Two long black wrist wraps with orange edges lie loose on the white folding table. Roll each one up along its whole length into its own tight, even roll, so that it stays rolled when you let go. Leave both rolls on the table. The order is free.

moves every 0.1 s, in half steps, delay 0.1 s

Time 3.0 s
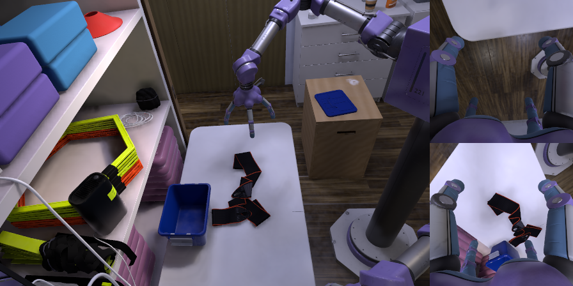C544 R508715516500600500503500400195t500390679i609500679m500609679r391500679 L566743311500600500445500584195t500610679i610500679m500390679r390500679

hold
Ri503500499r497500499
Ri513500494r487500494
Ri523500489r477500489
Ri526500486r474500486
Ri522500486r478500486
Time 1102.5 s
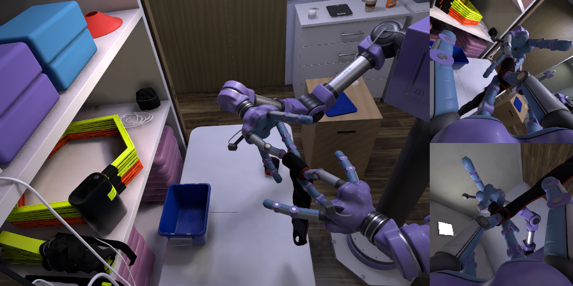C544 R530645390554522419579520558000t500490682i615500677m500509683r371500671 L536649372446514583492401512001t500512679i627500671m503491682r372500671

L494500494475506538500t500508499i511500491m499488499r488500490
L491496491462510557500t500506500i505500496m500495501
L489494489453512568500t500503500r496500496
L487490489444516575500t500499500r497500497
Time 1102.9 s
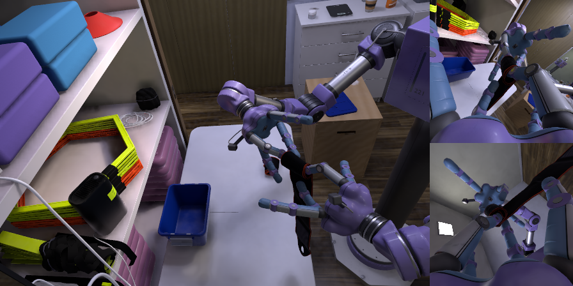C544 R530645390554522419579520558000t500490682i615500677m500509683r371500671 L535648371446514583519406528028t500524678i645500658m500477678r358500661

L487484489432518578500t500497500
L487480491430518580500
L492480495436520581500t500498501r497500497
L494480498442522581500t500498501
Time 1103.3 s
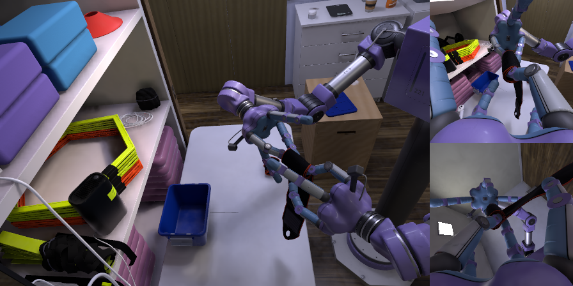C544 R530645390554522419579520558000t500490682i615500677m500509683r371500671 L533646369447520582562443554026t500523678i646500657m500478679r359500662

L496480500444522581500r497500497
L498480504446522580500r494500494
L502484506450520582500t500500499
L507484508454520584500
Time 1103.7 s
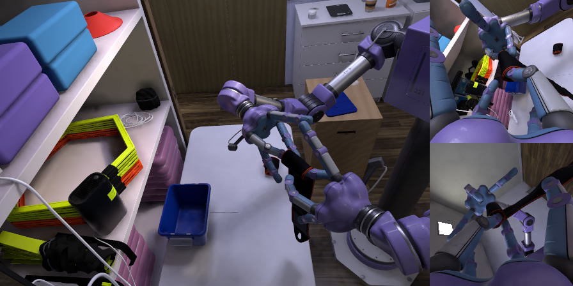C544 R530645390554522419579520558000t500490682i615500677m500509683r371500671 L531641369447523581584522549023t500521679i646500657m500478679r361500664

L511488507456518584500t500501500
L511490507456518584500
L513492509455516586500
L515492511449516586500
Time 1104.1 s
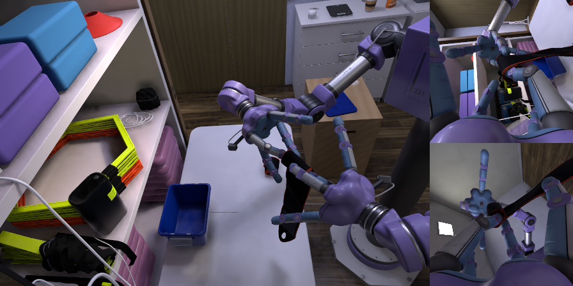C544 R530645390554522419579520558000t500490682i615500677m500509683r371500671 L533639370446516582556580521024t500522679i646500657m500478679r360500663

L517496511444516585500
L517498511444516585500
L517504511444514585500
L517508511442514585500
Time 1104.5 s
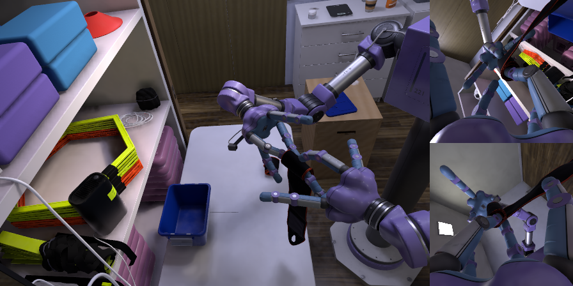C544 R530645390554522419579520558000t500490682i615500677m500509683r371500671 L537637372446514583496598481025t500522679i646500657m500478679r360500663

L517510511438516583500
L515514509432520582500
L510514505430522580500
L508514503436520579500
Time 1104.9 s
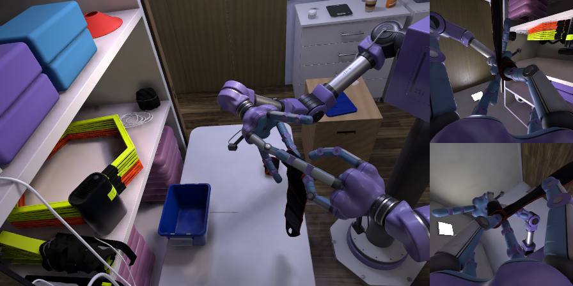C544 R530645390554522419579520558000t500490682i615500677m500509683r371500671 L540640375446518582440560447024t500522679i646500657m500478679r360500663

L506516502444520577500
L504518498455518566500
L502514496466514551500t500495500m500505500
L500508498482508527500t500494500
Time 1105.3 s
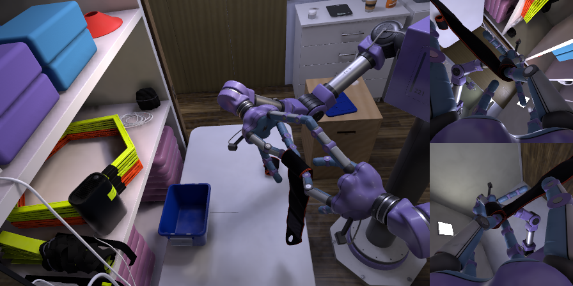C544 R530645390554522419579520558000t500490682i615500677m500509683r371500671 L541643375446523581416495446024t500522679i646500657m500478679r360500663

L500502498493504511500t500494500m500506500
Lt500494500m500506500
L500500500t500494500m500506500
Lt500494499m500506499
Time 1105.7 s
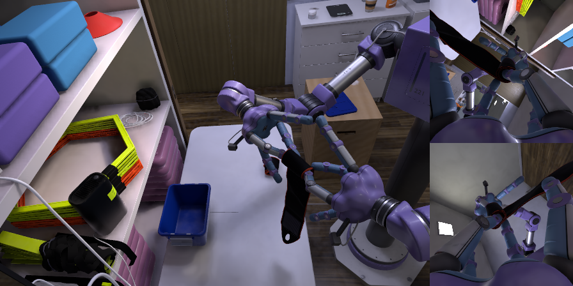C544 R530645390554522419579520558000t500490682i615500677m500509683r371500671 L541644374447523581416479451012t500515679i646500657m500484679r360500663

Lt500494499m500507499
Lt500494499m500506499
Lt500494499m500507499
Lt500496498m500506498
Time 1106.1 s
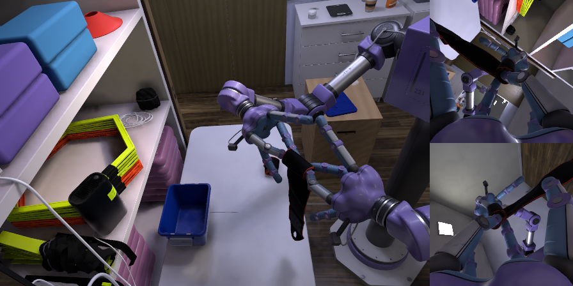C544 R530645390554522419579520558000t500490682i615500677m500509683r371500671 L541644374447523581416479451003t500511680i646500657m500488680r360500663

Lt500492495i497500503m500511494r496500496
Lt500488494i493500506m500516491r500501500
Li493500506r504500503
Lt500488494i492500506r506500505
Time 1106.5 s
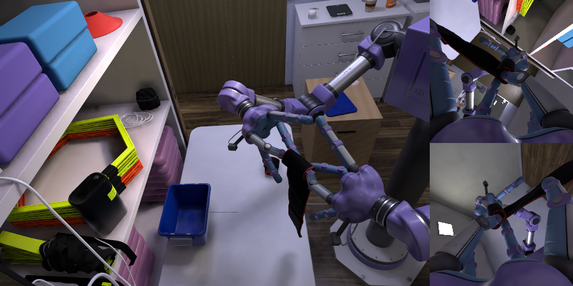C544 R530645390554522419579520558000t500490682i615500677m500509683r371500671 L541644374447523581416479451002t500511681i645500658m500489681r360500663

L500502498i492500506r506500504
L498502496i492500506r504500502
Li492500505r503500502
L498500498i492500505r506500504
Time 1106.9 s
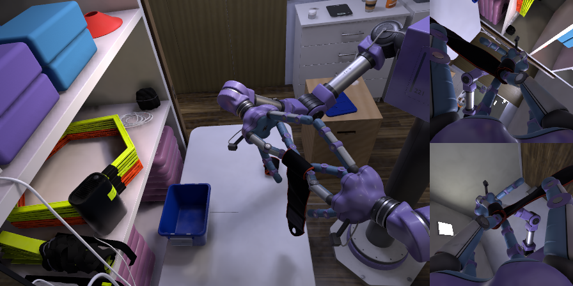C544 R530645390554522419579520558000t500490682i615500677m500509683r371500671 L541644374447523581416479451002t500510681i635500666m500488681r369500669

L498500496i492500505r507500504
Li492500505r504500502
Li493500504r502500501
Li496500502r503500501
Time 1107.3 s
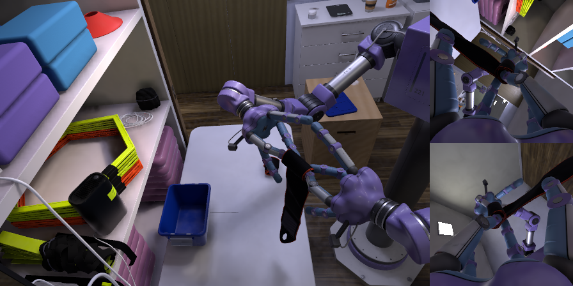C544 R530645390554522419579520558000t500490682i615500677m500509683r371500671 L541644373447523582416479451002t500510681i625500673m500488681r376500674

Lr504500502
Li498500501r504500502
Lr504500502
L500500498i498500501
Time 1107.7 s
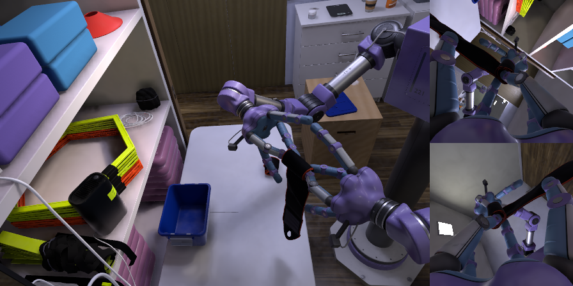C544 R530645390554522419579520558000t500490682i615500677m500509683r371500671 L541644373447523581416479451002t500510681i620500675m500488681r379500675

hold
Lr502500501
Li499500500
hold
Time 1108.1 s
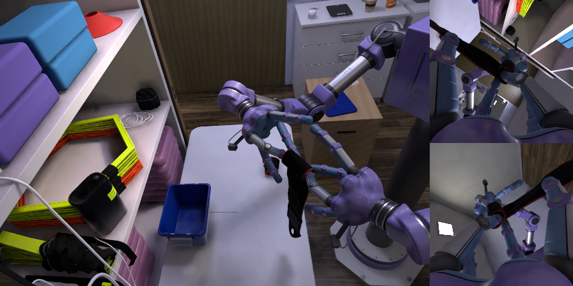C544 R530645390554522419579520558000t500490682i615500677m500509683r371500671 L541644373447523582416479451002t500510681i619500676m500488681r382500676

Li499500500r501500500
Li498500501
Lr501500500
hold
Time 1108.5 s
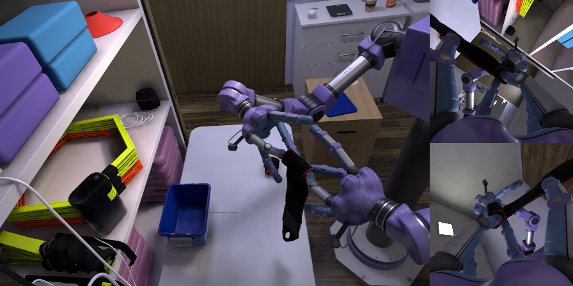C544 R530645390554522419579520558000t500490682i615500677m500509683r371500671 L541644373447523581416479451002t500510681i617500677m500488681r384500677

hold
hold
hold
hold
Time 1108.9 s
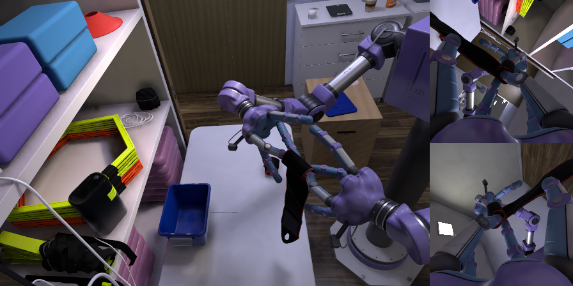C544 R530645390554522419579520558000t500490682i615500677m500509683r371500671 L541644373447523581416479451002t500510681i616500677m500488681r384500677

hold
hold
hold
hold
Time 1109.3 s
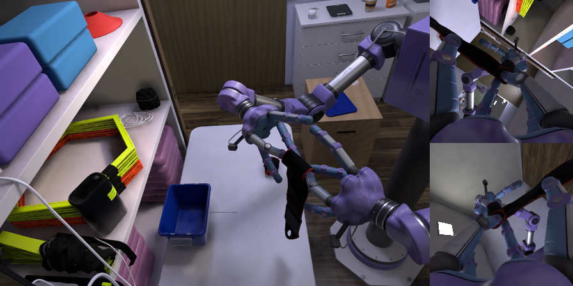C544 R530645390554522419579520558000t500490682i615500677m500509683r371500671 L541644373447523581416479451002t500510681i616500677m500488681r384500677

hold
hold
hold
hold
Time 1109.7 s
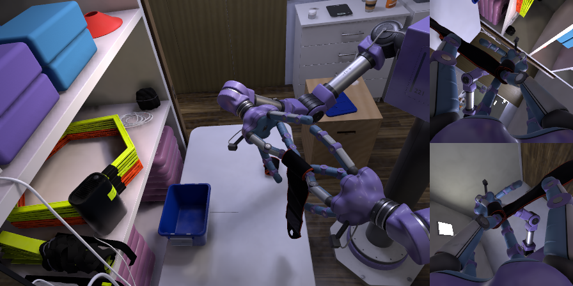C544 R530645390554522419579520558000t500490682i615500677m500509683r371500671 L541644373447523581416479451002t500510681i616500677m500488681r384500677

hold
hold
hold
hold
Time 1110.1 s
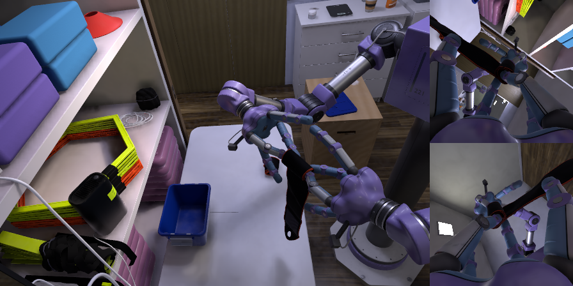C544 R530645390554522419579520558000t500490682i615500677m500509683r371500671 L541644373447523581416479451002t500510681i616500677m500488681r384500677

hold
hold
hold
hold
